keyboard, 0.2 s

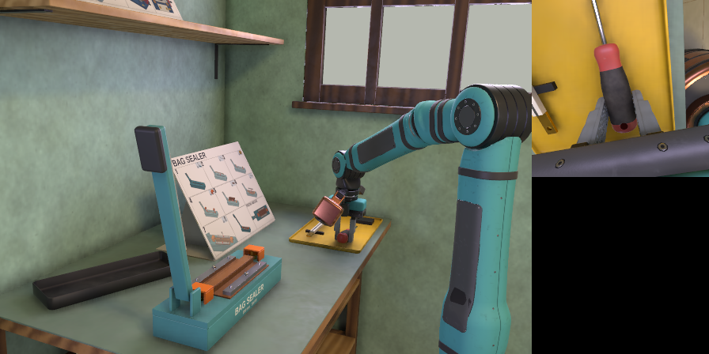R 253 483 1436, 0 100 1, 92 1 -40, 32. Camera 1305, 1 21 98, 100 -3 0

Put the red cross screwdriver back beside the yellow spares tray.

> x5
